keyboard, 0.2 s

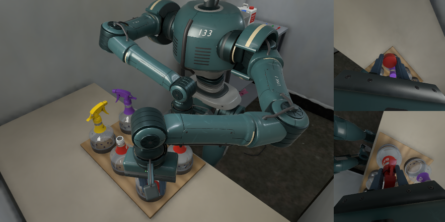R 39 586 534, -2 100 0, -11 0 -99, 32. L -38 499 291, 0 100 1, -99 0 15, 32. Base. Camera 748, -1 65 76, 100 1 0

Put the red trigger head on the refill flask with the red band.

R> w1 e24 x32 L> x32
